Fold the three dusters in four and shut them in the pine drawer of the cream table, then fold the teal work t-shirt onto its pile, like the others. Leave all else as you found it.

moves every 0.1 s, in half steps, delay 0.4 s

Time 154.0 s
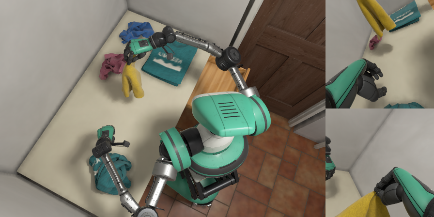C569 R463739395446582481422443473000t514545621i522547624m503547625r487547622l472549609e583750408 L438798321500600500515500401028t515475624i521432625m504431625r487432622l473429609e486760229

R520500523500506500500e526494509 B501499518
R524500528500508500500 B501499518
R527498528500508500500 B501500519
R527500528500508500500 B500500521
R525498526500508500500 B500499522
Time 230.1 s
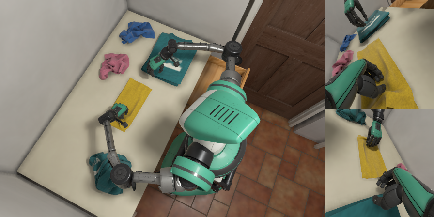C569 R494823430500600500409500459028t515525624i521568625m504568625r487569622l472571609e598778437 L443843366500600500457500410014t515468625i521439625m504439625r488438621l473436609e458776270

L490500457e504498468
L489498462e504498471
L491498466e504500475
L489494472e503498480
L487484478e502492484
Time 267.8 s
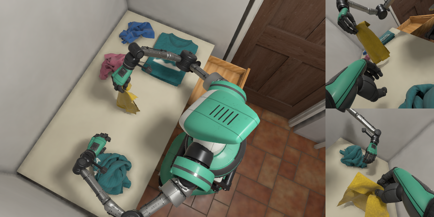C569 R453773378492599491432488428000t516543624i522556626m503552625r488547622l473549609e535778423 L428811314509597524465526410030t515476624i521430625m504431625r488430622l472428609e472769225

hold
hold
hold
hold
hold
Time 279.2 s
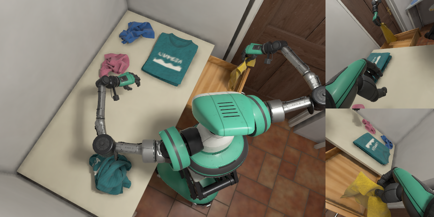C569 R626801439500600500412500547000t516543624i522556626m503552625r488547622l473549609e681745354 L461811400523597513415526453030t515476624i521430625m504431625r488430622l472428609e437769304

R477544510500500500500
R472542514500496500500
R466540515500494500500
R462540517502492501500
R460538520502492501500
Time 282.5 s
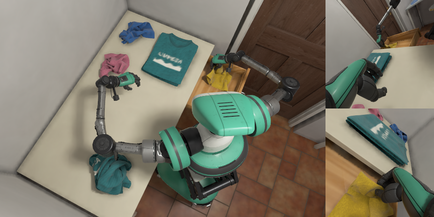C569 R592850454500600499410501544000t516543624i522556625m503552625r488547622l473549609e669783385 L461811400523597512415526453030t515476624i521430625m504431625r488430622l472428609e437769304

R518448489
R520450490
R523452490
R526452489
R527452488
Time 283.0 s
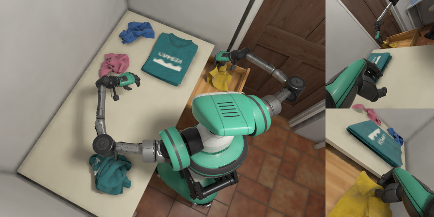C569 R595838453500600500410500544000t516543624i522556625m503552625r488547622l473549609e672777382 L461811400523597513415526453030t515476624i521430625m504431625r488430622l472428609e437769304

R530454487
R531458486
R527466488
R519474492
R509486494
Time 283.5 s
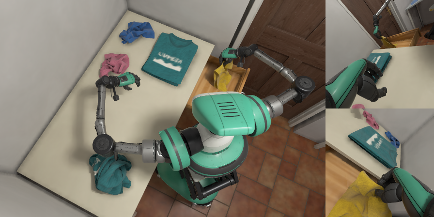C569 R602825449500600500410500544000t516543624i522556625m503552625r488547622l473549609e676766377 L461811400523597512415526453030t515476624i521430625m504431625r488430622l472428609e437769304

hold
hold
hold
hold
hold
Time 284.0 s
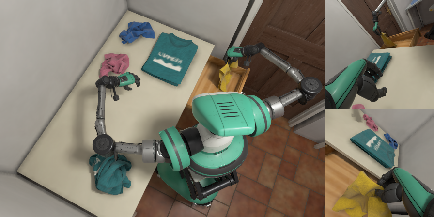C569 R607819447500600500410500544000t516543624i522556625m503552625r488547622l473549609e679758372 L461811400523597513415526453030t515476624i521430625m504431625r488430622l472428609e437769304

hold
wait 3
R491502506
R480504510
R466508515
R458512519
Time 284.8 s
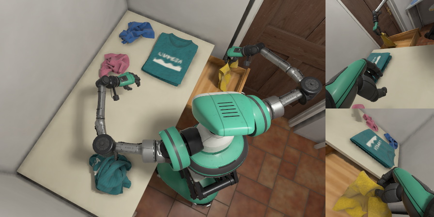C569 R607819447500600500410500544000t516543624i522556625m503552625r488547622l473549609e679758372 L461811400523597513415526453030t515476624i521430625m504431625r488430622l472428609e437769304

R456518519
R457520518
R461522516
R465526516
R465532516
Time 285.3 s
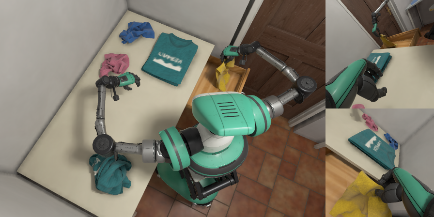C569 R600821450500600500410500544000t516543624i522556625m503552625r488547622l473549609e676766377 L461811400522597513415526453030t515476624i521430625m504431625r488430622l472428609e437769304

R466536515
R474540511
R482542507502498501500
R493544502
R500546500
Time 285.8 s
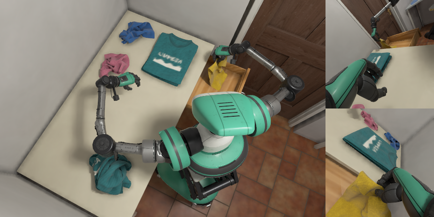C569 R590827455500600500410500544000t516543624i522556625m503552625r488547622l473549609e670779385 L461811400522597513415526453030t515476624i521430625m504431625r488430622l472428609e437769304

R504548498
R505548496
R505540496
R505530496
R504516498
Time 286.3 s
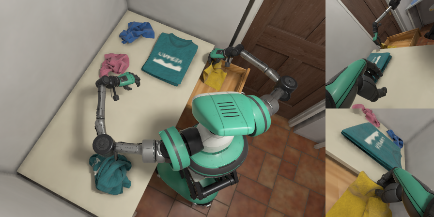C569 R586839457500600500410500543000t516543624i522556625m503552625r488547622l473549609e666785387 L461811400523597513415526453030t515476624i521430625m504431625r488430622l472428609e437769304

hold
hold
hold
hold
hold
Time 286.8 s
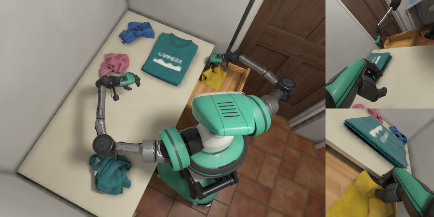C569 R587849456500600500410500543000t516543624i522556625m503552625r488547622l473549609e666787387 L461811400523597512415526453030t515476624i521430625m504431625r488430622l472428609e437769304

hold
R500498500
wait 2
R501498498
R502502497
R508506496498502496500
R514514491498502493500
R521520488498500493500
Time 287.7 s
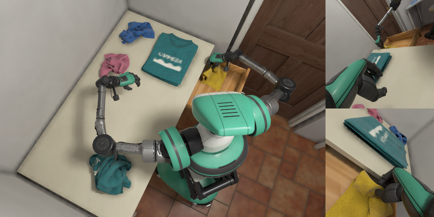C569 R587848456500600500410499543000t516543624i522556625m503552625r488547622l473549609e666787387 L461811400523597513415526453030t515476624i521430625m504431625r488430622l472428609e437769304

R522526487496500492500
R524526488494500491500
R525526486494500491500
R525526486496500492500
R526526485497500490500
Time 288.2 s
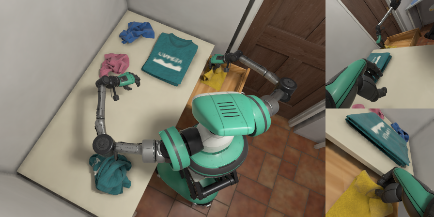C569 R590851454503600499410503544000t516543624i522556625m503552625r488547622l473549609e667787386 L461811400523597513415526453030t515476624i521430625m504431625r488430622l472428609e437769304

R528526486496500489500
R525526486496500489500
R521528488496500489500
R516530489496500492500
R510534493496500495500
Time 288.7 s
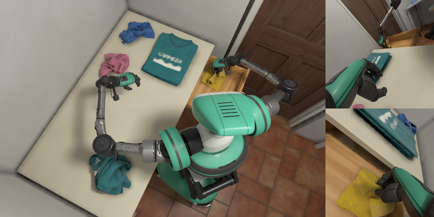C569 R596857451510599495411511544000t516543624i522556625m503552626r488547622l473549609e668786384 L461811400523597513415526453030t515476624i521430625m504431625r488430622l472428609e437769304

R505532496
R503526500
R500516500
hold
hold
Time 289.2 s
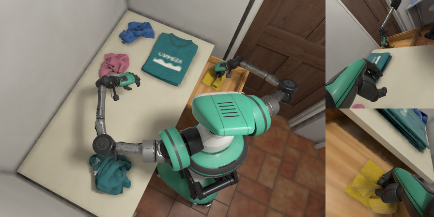C569 R603866448519598491412521543000t516543624i522556625m503552626r488547622l473549609e668788384 L461811400523597513415526453030t515476624i521430625m504431625r488430622l472428609e437769304

hold
hold
hold
hold
R497502500502500504500
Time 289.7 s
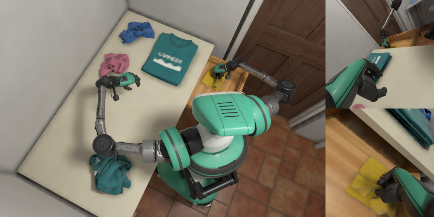C569 R603870448519598491412521543000t516543623i522556625m503552626r488547622l473549609e667789384 L461811400523597513415526453030t515476624i521430625m504431625r488430622l472428609e437769304

R496504502502500507500
R495508504504500508500
R493510502506500512500
R493510502504500511500
R496510502504500508500
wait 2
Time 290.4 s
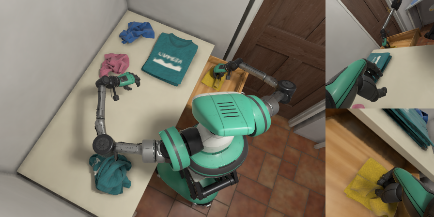C569 R602871448515599493412517543000t516543623i522556626m503552625r488547622l473549609e668789384 L461811400523597513415526453030t515476624i521430625m504431625r488430622l472428609e437769304

hold
hold
Rt504533481
Rt503525487i498485493m501494496r499504500l499504500
Rt500504497i499498498m501506499r499514501l498509501
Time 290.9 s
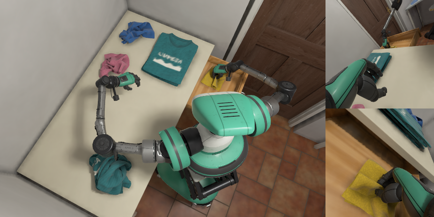C569 R600872449509599496411510544000t516543623i522557626m503552625r488547622l473549609e668790383 L461811400523597513415526453030t515476624i521430625m504431625r488430622l472428609e437769304

Rt499485501i500510500m501515500r500518501l499518500
Rt499480501i500511500m501516500r500517500l501517500
Rt499479502i500511500m500512500r500510499l501511499
Rt500491501i500505500m500504500l501506499
Rt500498500i500501500
Rl500501500
hold
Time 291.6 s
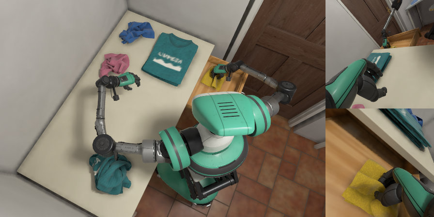C569 R601872449509599495411510544018t515532624i521565625m504565625r487565623l472566610e668790383 L461811400523597512415526453030t515476624i521430625m504431625r488430622l472428609e437769304

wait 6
R500484500500500503500
R500464500502500504500
R503444500504500505500
R503432500502500507500
R501424498501500506500
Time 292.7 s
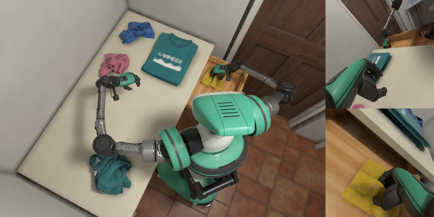C569 R600872449509599496411510544030t515524624i521569625m504569625r487570622l472572609e668790383 L461811400523597513415526453030t515476624i521430625m504431625r488430622l472428609e437769304

R498424499500500503500
R498424499500500503500
R497424498500500503500
R495424494500500503500
R492424491500500503500
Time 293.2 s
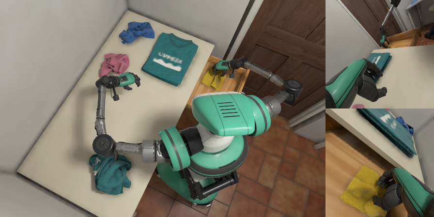C569 R601860449505600498410505544030t515524624i521569625m504569625r487570622l472572609e672781381 L461811400523597513415526453030t515476624i521430625m504431625r488430622l472428609e437769304

R490424490500500503500
R490424490500500503500
R488424489500500503500
R487426488500500503500
R488440489
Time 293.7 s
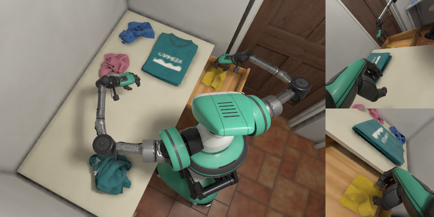C569 R600840448503600499410503544030t515524624i521569625m504569625r487570622l472572609e675771379 L461811400523597512415526453030t515476624i521430625m504431625r488430622l472428609e437769304

R490458493
R495478496
hold
hold
hold
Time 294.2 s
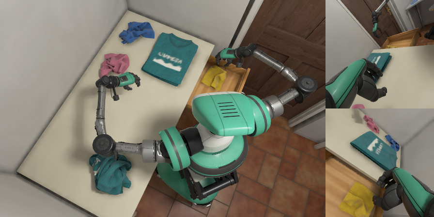C569 R596818445500600500410500544030t515524624i521569625m504569625r487570622l472572609e677764376 L461811400523597513415526453030t515476624i521430625m504431625r488430622l472428609e437769304

hold
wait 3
R494516501t500504500i500495500m500495500r500495500l500495500
R489534502
R483556502t500504500i500495500m500495500r500495500l500495500
R481568506502500501500t500503500i500495500m500495500r500494500l500495500
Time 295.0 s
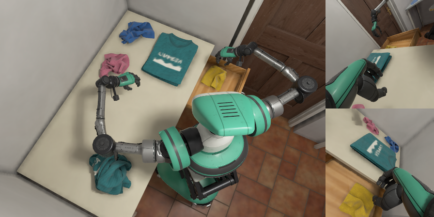C569 R595816444500600500410500544030t515524624i521569625m504569625r487570622l472572609e677763376 L461811400523597513415526453030t515476624i521430625m504431625r488430622l472428609e437769304

R479576504t500503500i500495500m500495500r500495500l500495500
R481576506502498501500t500504500i500495500m500495500r500494500l500495500
R485578504t500504500i500495500m500495500r500494500l500495500e484540515
R486578502t500504500i500495500m500495500r500494500l500495500e486534512
R489576502t500504500i500495500m500495500r500494500l500495500
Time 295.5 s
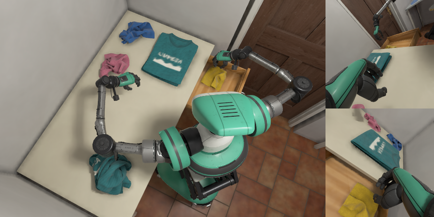C569 R592829445500600500410500544018t515529624i521562625m504562625r487562622l472564609e675770379 L461811400523597513415526453030t515476624i521430625m504431625r488430622l472428609e437769304

R492578501t500504500i500494500m500495500l500495500
R493578502t500504500m500496500l500496500
R496578502t500504500m500497500
R497578500t500504500
R500574500t500504500
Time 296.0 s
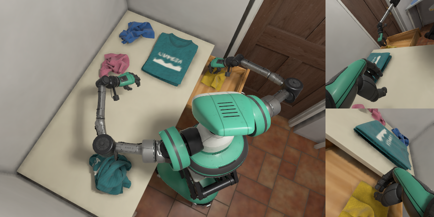C569 R588847446500600500410500543005t515534624i521555626m504555625r487554622l472557609e671781382 L461811400523597512415526453030t515476624i521430625m504431625r488430622l472428609e437769304

R505560496t500503499i500497499m500499499
R512542494t501514495i499491497m500496498
R511520496t503526487i498483492m500492496r500495500l500496500
Rt505534481i497478489m501490495
hold
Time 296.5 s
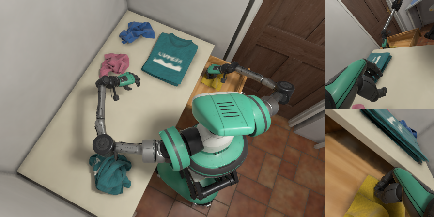C569 R587870447499600500410500543000t515540625i521551626m504550625r487551622l472553609e667792384 L461811400523597513415526453030t515476624i521430625m504431625r488430622l472428609e437769304

hold
hold
R513502492
R528502486
R544504478
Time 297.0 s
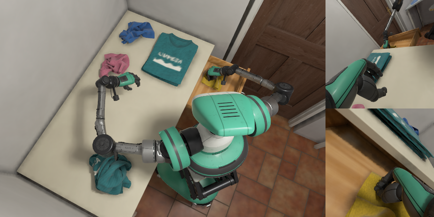C569 R589874446499600500410499543000t515546622i522550626m506549625r487547622l472549609e666794383 L461811400523597513415526453030t515476624i521430625m504431625r488430622l472428609e437769304

R552504474
R555504473498502499500
R552504477
R547504477500500497500
R543504480
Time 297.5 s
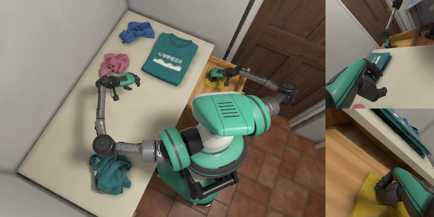C569 R595874443499600501410499543000t515546622i522550626m506549625r487547622l473549609e669790381 L461811400523597513415526453030t515476624i521430625m504431625r488430622l472428609e437769304

R537500480498500499500
R534492485
R524474488
R515454494
R508446496
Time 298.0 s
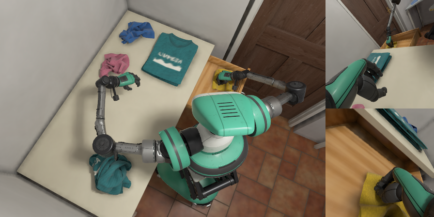C569 R607874437500600501410500544000t515546622i522550626m506549625r487547622l473549609e675779377 L461811400523597513415526453030t515476624i521430625m504431625r488430622l472428609e437769304

R501448498
R500452500
R500452500t504523488i497484492m498494496r500504500l500504500
R498450499t502514493i498489495m498497498
R496450499t501506497i499494498m498499500
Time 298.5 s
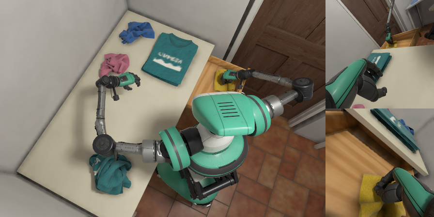C569 R611865435500600500410500544000t515546622i522550626m506549625r487547622l473549609e677767376 L461811400523597513415526453030t515476624i521430625m504431625r488430622l472428609e437769304

R496450499t500496500i499499500m499502501
R496452499t500496501i499499500
R496450499t500498500
R493450500
R493450500
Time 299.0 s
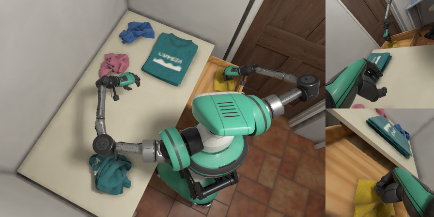C569 R611852435500600500410500544000t514545622i523551626m503549625r487550622l473553609e677756374 L461811400523597512415526453030t515476624i521430625m504431625r488430622l472428609e437769304

R491450498m501499500
R490448500i500499500
R487448500
R486446502
R484446501m500499499
